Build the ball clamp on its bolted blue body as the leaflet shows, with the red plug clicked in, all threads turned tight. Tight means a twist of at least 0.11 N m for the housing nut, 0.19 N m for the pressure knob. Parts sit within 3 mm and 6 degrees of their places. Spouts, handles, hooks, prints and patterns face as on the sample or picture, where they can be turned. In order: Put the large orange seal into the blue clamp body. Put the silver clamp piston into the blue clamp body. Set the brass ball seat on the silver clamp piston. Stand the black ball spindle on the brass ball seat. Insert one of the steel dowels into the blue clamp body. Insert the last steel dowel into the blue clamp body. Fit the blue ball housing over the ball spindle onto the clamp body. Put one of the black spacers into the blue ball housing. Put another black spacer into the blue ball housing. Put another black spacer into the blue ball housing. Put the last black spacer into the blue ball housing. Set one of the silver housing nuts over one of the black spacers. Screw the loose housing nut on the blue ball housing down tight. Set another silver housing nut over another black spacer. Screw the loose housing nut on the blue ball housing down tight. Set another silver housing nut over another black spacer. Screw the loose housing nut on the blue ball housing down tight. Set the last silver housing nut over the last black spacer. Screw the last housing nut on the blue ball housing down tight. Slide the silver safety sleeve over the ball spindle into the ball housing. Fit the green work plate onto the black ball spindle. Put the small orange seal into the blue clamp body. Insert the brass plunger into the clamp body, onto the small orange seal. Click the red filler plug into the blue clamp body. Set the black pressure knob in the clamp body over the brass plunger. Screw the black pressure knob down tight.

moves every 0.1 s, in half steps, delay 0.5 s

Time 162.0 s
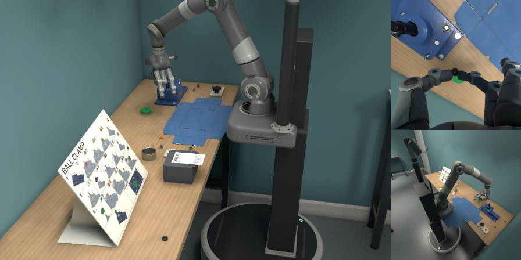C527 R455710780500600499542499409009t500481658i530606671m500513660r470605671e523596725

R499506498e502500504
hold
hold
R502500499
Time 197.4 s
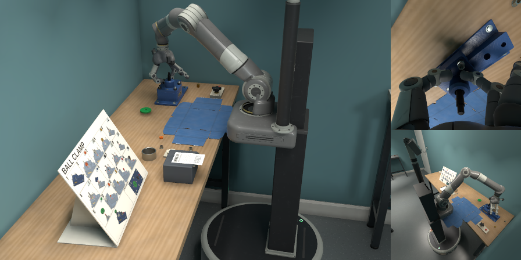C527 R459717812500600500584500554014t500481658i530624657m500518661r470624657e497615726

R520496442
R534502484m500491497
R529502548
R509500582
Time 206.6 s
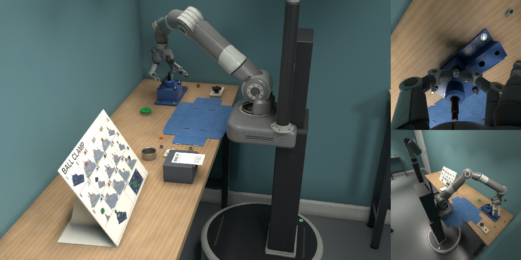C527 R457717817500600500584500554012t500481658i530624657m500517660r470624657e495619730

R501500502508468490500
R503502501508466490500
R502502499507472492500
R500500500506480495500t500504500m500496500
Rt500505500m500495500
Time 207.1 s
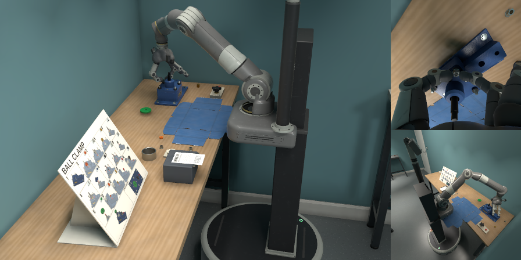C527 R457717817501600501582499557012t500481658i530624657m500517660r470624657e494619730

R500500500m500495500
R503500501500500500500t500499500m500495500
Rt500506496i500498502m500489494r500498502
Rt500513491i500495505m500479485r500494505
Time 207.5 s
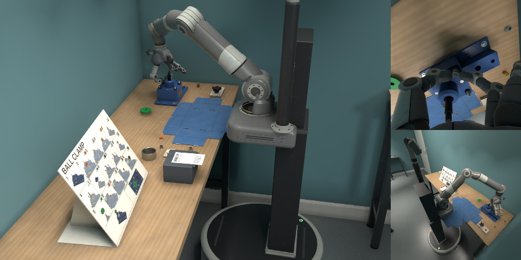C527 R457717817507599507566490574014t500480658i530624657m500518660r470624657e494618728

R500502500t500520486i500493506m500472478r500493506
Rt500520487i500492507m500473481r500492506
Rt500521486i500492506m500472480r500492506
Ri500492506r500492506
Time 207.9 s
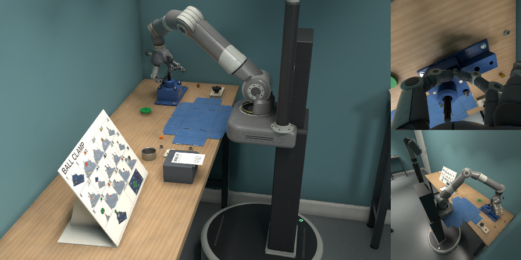C527 R457717817508599509563488577008t500483658i530624657m500514661r470624657e494618727

Ri500493505r500492505
Rr500492505
R501502502500512500500r500492505
R501502502500524500500i500501499r500492505
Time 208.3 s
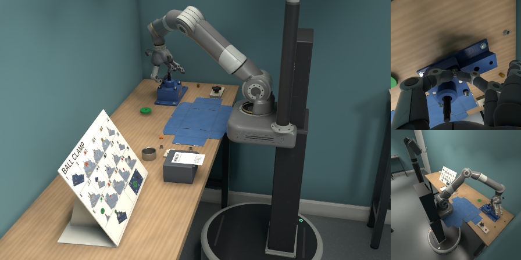C527 R457717817508599509563488577006t500483658i530618663m500512659r470618663e494618727

R501502502502534499500r500492504
R501502502502542499500
R501502502500544500500
R503502501500544500500r500496502
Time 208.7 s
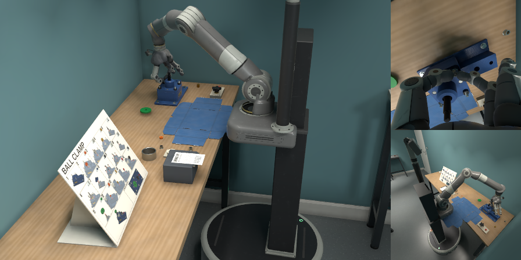C527 R457717817507599509563488577006t500483658i530607671m500512659r470608670e494618727

R503502501500544500500
R503502501500542500500
R503502501500528500500
R501502502502514499500
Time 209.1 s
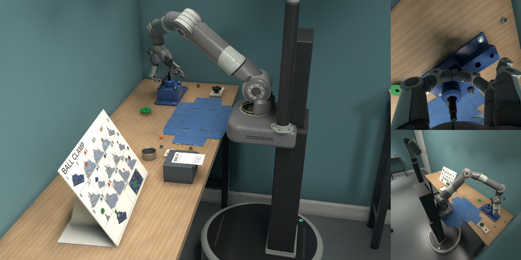C527 R457717817510599507579488560006t500483658i530603673m500512659r470599675e492621726

hold
hold
hold
R503502501499510498500
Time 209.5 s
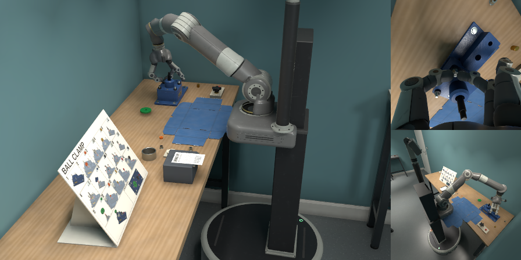C527 R457717817511599504594489532006t500483658i530603673m500512659r470595676e489624727

R503502501499520498500
R503502501500526500500
R503502501500530500500
R503502501500530500500
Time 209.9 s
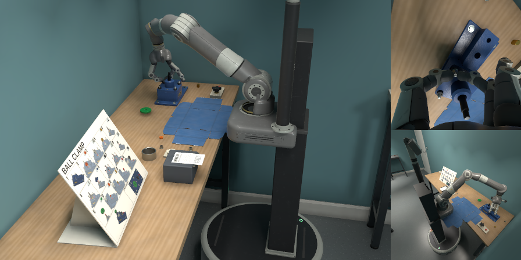C527 R457717817511599504596488527006t500483658i530603673m500512659r470595677e488625727

R503502501500532500500
R503502501500532500500
R503502501500530500500
R503504501500520500500
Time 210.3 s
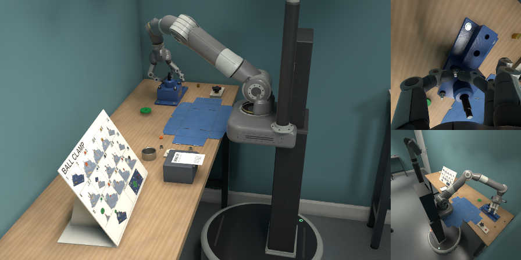C527 R457717817512599502598488516006t500483658i530603673m500513660r470595677e488627727

hold
R502504499501504497500
hold
R503504501500504500500
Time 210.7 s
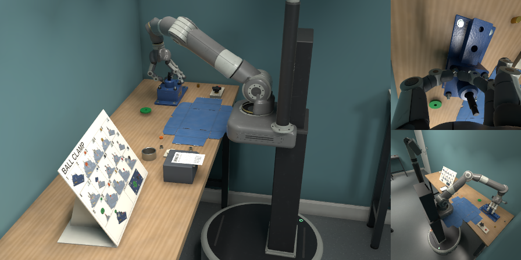C527 R457717817512599499599488494007t500483658i530603673m500513660r470595677e486629728

hold
hold
hold
hold
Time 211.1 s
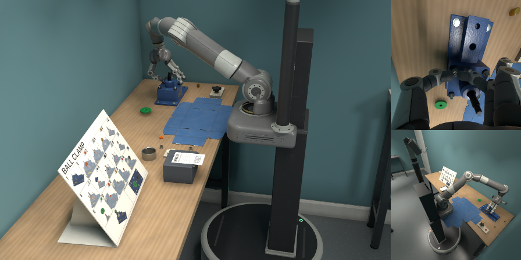C527 R457717817512599498598488486007t500483658i530603673m500513660r470595677e486630728

R502504499499504498500
R502504499499506498500
hold
R503504501500504500500
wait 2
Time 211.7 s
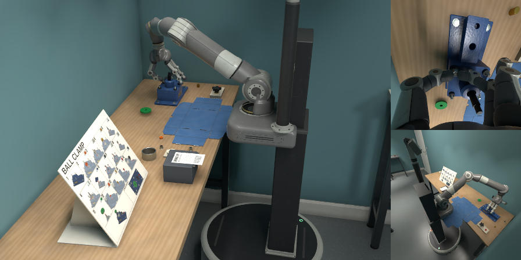C527 R457717817511599498598488486007t500483658i530603673m500513660r470595677e486630728

hold
hold
hold
hold
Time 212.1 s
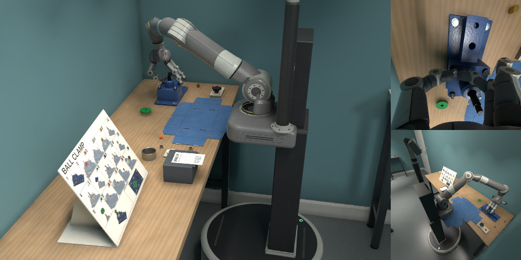C527 R457717817512599498598488484007t500483658i530603673m500513660r470595677e486630728

hold
hold
hold
hold
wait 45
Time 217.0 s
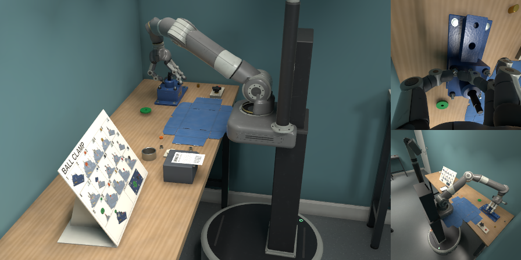C527 R457717817512599498598488483007t500483658i530603673m500513660r470595677e485630728

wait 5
R503502501t500511493i500503498m500484491
Rt500500501i500501500m500499500
Rt500498500m500501500
Rt500497500m500503500
R502502499t500496499m500505500
Rt500494499i500506496m500508500r500509496
Rt500494499i500513491m500506500r500517491
Rt500497500i500513491r500517490
R500492500t500500501i500512491m500501500r500514491
R500474500t500501500i500510492r500511491
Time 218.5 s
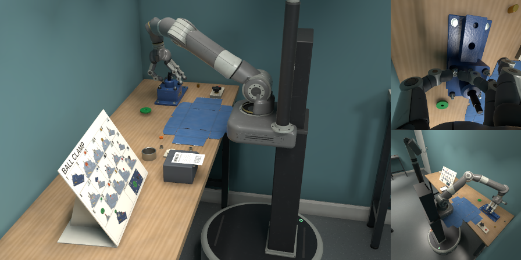C527 R458717817512599498598488483009t500481659i530603673m500514660r470595677e485630728

R498452496i500508493r500511491
R497434488500496500500t500501500r500506495
R492428473500490500500t500497500m500503500
R485438448501480502500i500504496r500505496
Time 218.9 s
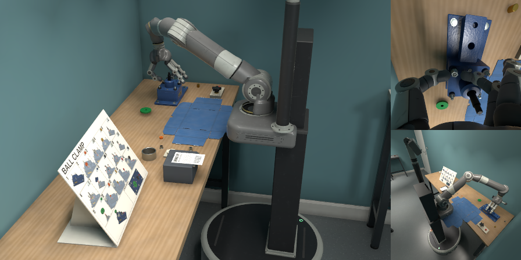C527 R458717817512599498598488483022t500476658i530613667m500521660r470609670e485630728

R477458427501470502500r500504496
R472484411500466500500r500503497
R471504403498462501500r500503497
R469512400498462501500r500505496e517472428
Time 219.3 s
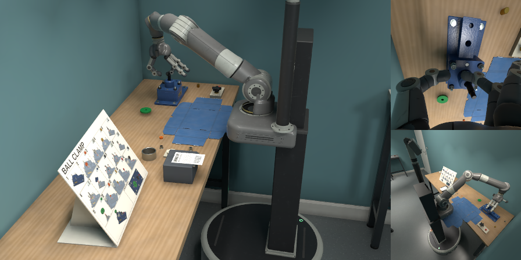C527 R457708816512599498598488484021t500477658i530622660m500521660r470618663e488626727

R471512399500462500500
R469514400498462501500
R470516402498462501500r500501499
R473516403498462501500
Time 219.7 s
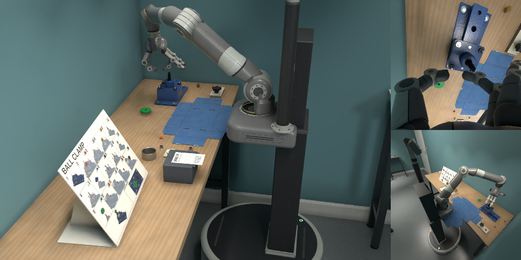C527 R453698801510599501599489504026t500474658i530622660m500524660r470621660e492617714

R474514400498460501500
R480514399499460503500
R489516399499458503500
R497516398496458502500
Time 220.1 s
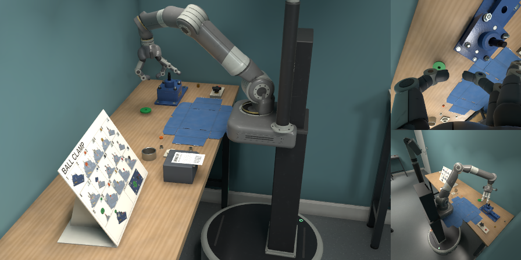C527 R446701779509600503594491533027t500474658i530622660m500524660r470625657e497610699

R506516398496458502500
R517516399498456501500
R528516403498456501500
R538516405496456500500
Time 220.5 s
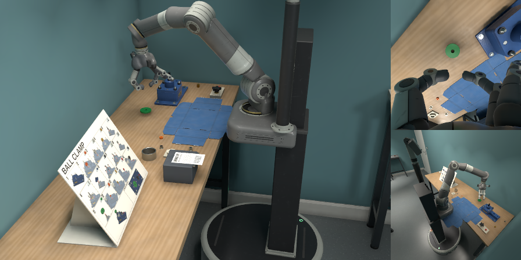C527 R440704757506600505580492560027t500474658i530622660m500524660r470625657e505605689

R547516410497456499500
R555514413498458501500
R561514417497460499500
R567514425496460500500
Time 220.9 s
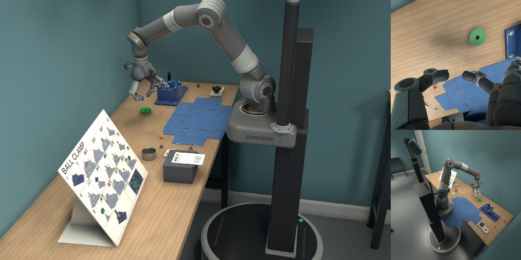C527 R442708735503600506556494583027t500474658i530622660m500524660r470625657e516599683

R570516428496462500500
R574514426497462499500
R572514427497462499500
R570514428497462499500
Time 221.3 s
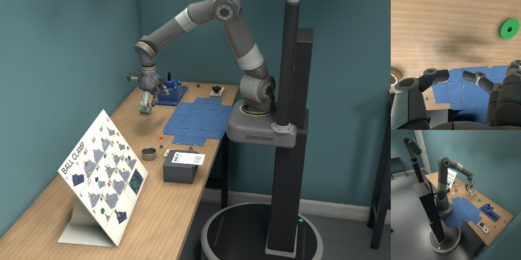C527 R451712714501600505525495597027t500474658i530622660m500524660r470625657e531592683

R572514427497462497500
R574514426497462497500
R569514431497464499500
R564514438499466498500
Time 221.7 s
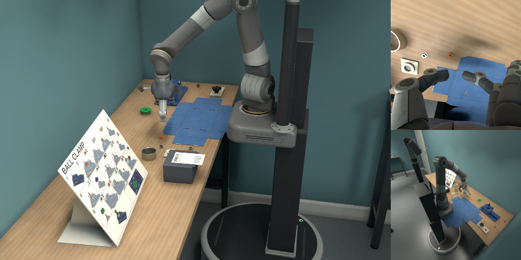C527 R467715698499600503495497600027t500474658i530622660m500524660r470625657e545586691

R552516450499474498500
R528520470497486497500
R510520489497494497500
R502512499
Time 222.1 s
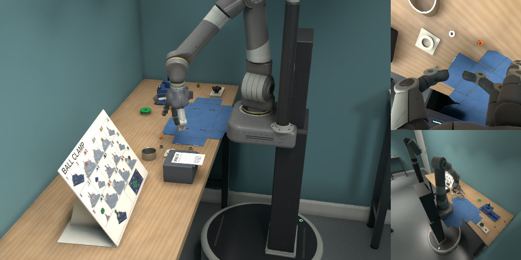C527 R482718681499600501466499594027t500474658i530622660m500524660r470625657e555584700

R500504500
hold
R500500500500500500500
hold
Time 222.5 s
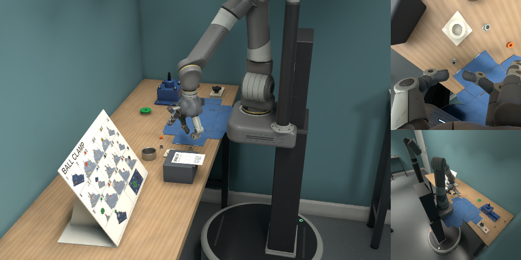C527 R493722671500600501448499585027t500474658i530622660m500524660r470625657e557584701

hold
hold
R500510500500512500500
R500522500500522500500
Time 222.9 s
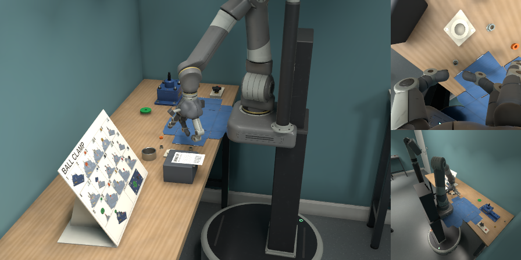C527 R494724670500600500447500585027t500474658i530622660m500524660r470625657e556584699

R498528501500526500500
R498528501500528500500
R501530502501524502500
R500532500501516502500e484506461
R500528500e485508463
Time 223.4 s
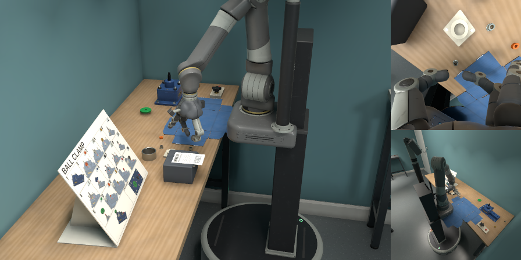C527 R494725670500600500450500587027t500474658i530622660m500524660r470625657e556584698

R500522500e488506475
R501512502e492504488
Re498500496
hold
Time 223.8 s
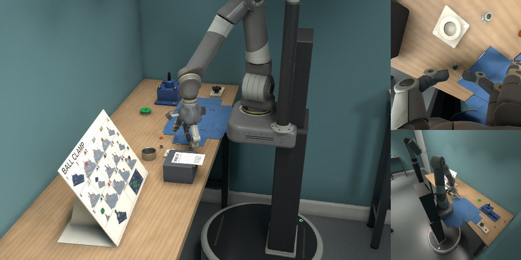C527 R494731670500600500468500595027t500474658i530622660m500524660r470625657e552585691

hold
hold
R500502500t500505500i500503497m500495500
hold
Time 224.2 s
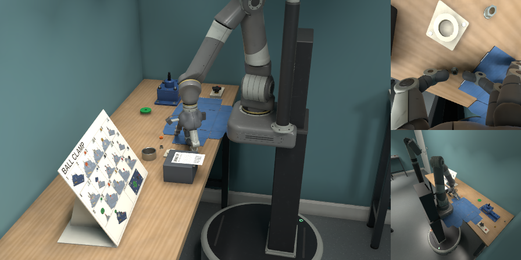C527 R494736670500600501471499596027t500474658i530622660m500524660r470625657e549586685

Rm500495500
R500500500t500504500m500495500
Rm500495500
Rt500503500m500495500
Rt500504500m500495500
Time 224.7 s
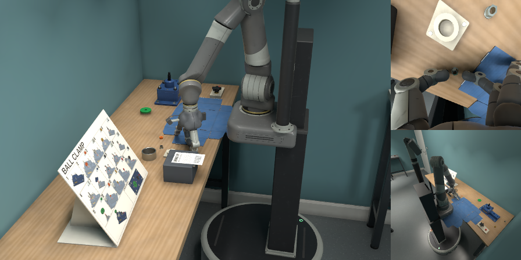C527 R494736670500600500471500596023t500475658i530621660m500522660r470625657e549586685

Rt500504500m500495500
Rt500504500m500495500
Rt500500499m500499499
Rt500501498i500502498m500496497r500497503
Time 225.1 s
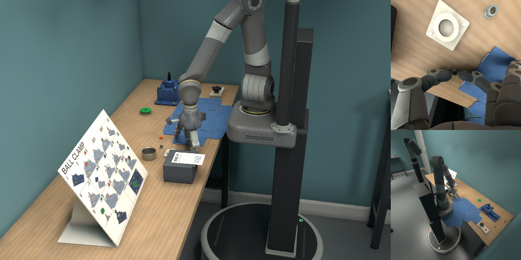C527 R494736670500600500471500596013t500479658i530621661m500516660r470625657e549586685

Ri500499501r500493506
R500498500t500502499i500497503m500496498r500493506
R499482503i500496503r500493506
R497462508i500496503r500493505
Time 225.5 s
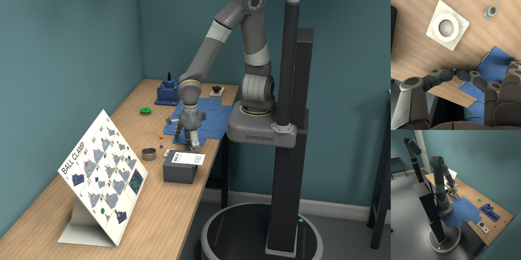C527 R494736670500600500471500596007t500482659i530621661m500512661r470625657e549586685

R491452533t500503499i500497502m500497499
R481454559500496500500i500496503
R473466579499494498500i500496503r500495503
R469476591499494498500i500496503r500494504
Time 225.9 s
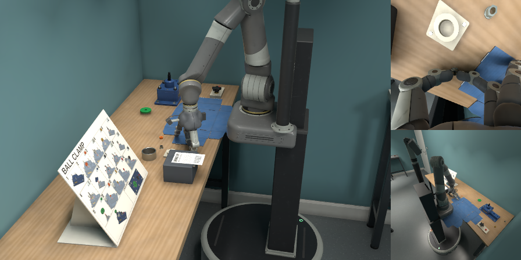C527 R494736670500600501471499596006t500482658i530618663m500511659r470619662e549586685

R469482596502494499500
R469482596503494501500m500496498r500495503
R469482596503494501500
R469482596502494499500
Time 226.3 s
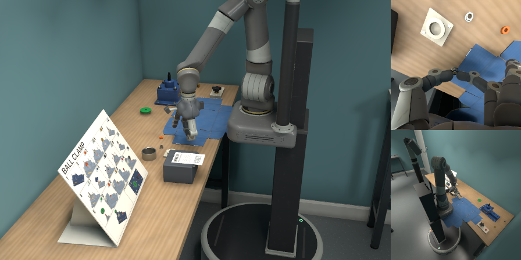C527 R491726679500600500469500595006t500482658i530614666m500511660r470613667e554584698

R467482597502494499500
R467484597502496499500
R469484596503496501500e456508467
R468482594503494501500e448512469
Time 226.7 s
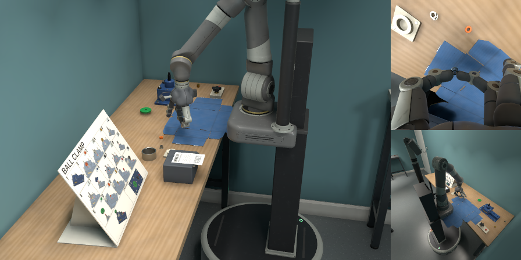C527 R484722700500600499465501594006t500482658i530610668m500511660r470606671e555584703

R468482594502492499500
R467482597500494500500
R469482596501494502500
R469482596501494502500
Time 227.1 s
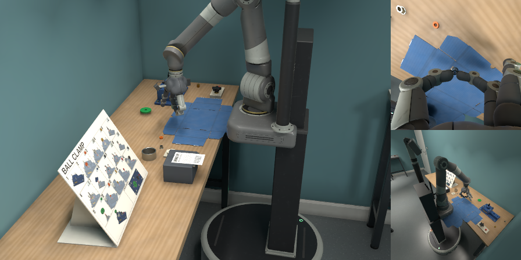C527 R477718722500600499461501592006t500482658i530610669m500511660r470605671e550585699

R469482596502494499500
R469482596502494499500
R469482596501494502500
R469482596501494502500
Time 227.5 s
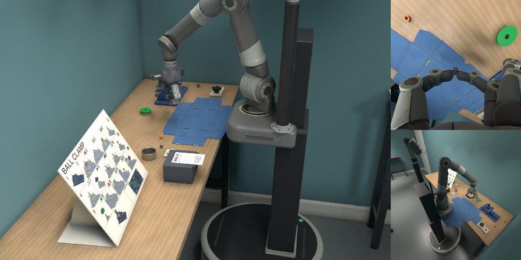C527 R470714742500600499457501590006t500482658i530610669m500511660r470605671e537588694

R469482596501494502500
R468482594501494502500
R471482590501496502500
R473488585503496501500
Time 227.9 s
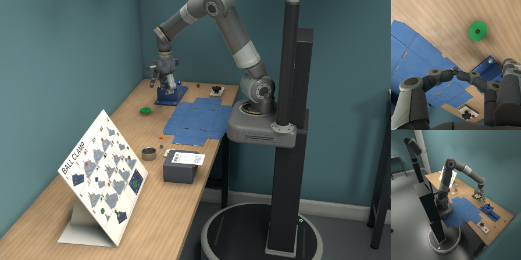C527 R463710764501600500452501588006t500482658i530610669m500511660r470605671e523593698

R481508564503496501500e462534537
R488526541
R493532519501498502500
R498528505
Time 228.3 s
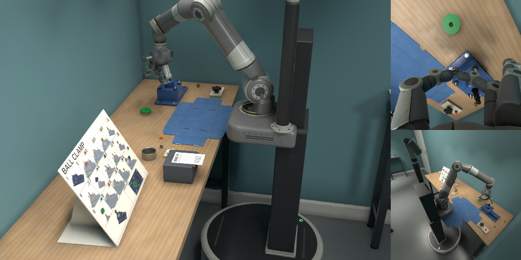C527 R457706784500600499448501586006t500482658i530610669m500511660r470605671e511600708

R500516500
hold
hold
hold
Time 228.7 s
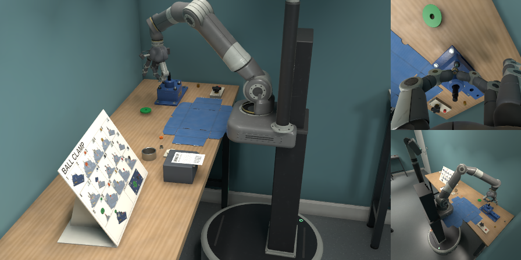C527 R453708797500600500446500584006t500482658i530610669m500511660r470605671e502607717

hold
R499506498
R499510498
R499510498
R503508501
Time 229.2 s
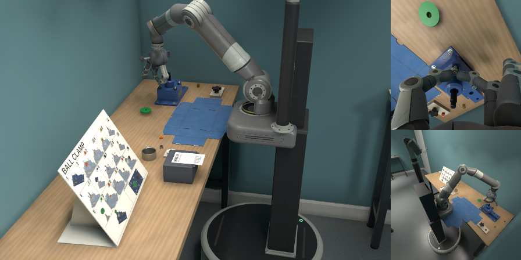C527 R453711797500600500446500584006t500482658i530610669m500511660r470605671e501609718

R503506503
R503506503
R500508500
hold
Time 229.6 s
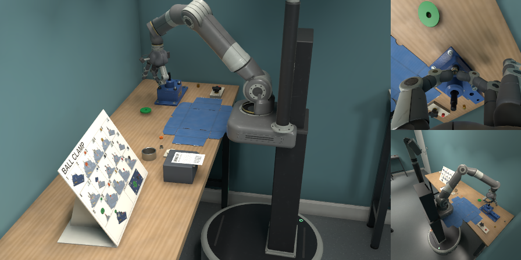C527 R452713797500600500446500584006t500482658i530610669m500511660r470605671e501609718

R499504498
hold
hold
R501494497
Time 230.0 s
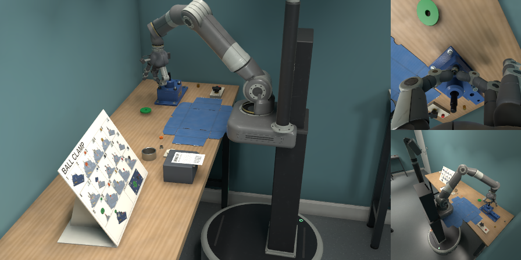C527 R453714797500600500446500584006t500482658i530610669m500511660r470605671e501609718

R501486497
R499482498m500494497
R499484498
R500492500t500501500
R500496500t500504501i500514488m500499502r500520486
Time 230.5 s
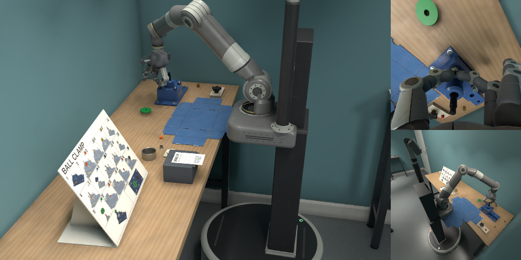C527 R453715797500600500446500584006t500483658i530610669m500512660r470605671e500609718

hold
Rt500505501
Rt500501500m500504500
R500502500t500493500m500510500
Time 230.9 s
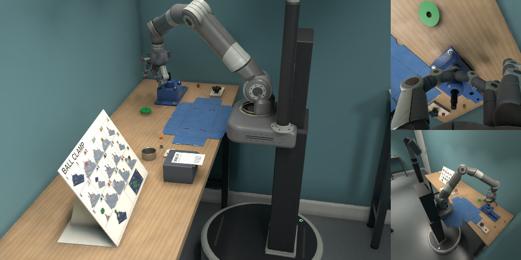C527 R453712797500600500446500584000t500484657i530610669m500507658r470605671e501608718

R500508500
R500512500t500494499m500507500
R502512499
R502510499
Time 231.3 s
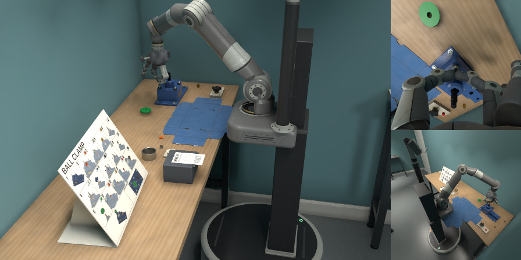C527 R453711797500600500446500584000t500487658i530622658m500507660r470623659e501608718

R500512500t500499500
R498510501
hold
hold
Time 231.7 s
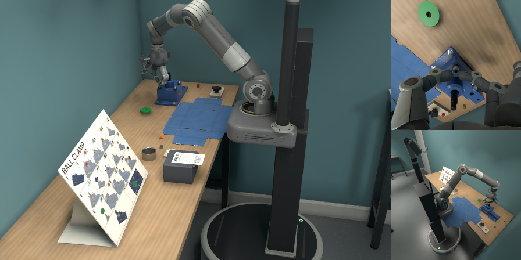C527 R453713797500600500446500584012t500481658i530624657m500516660r470624657e501609718

R500500500
hold
hold
R502502499
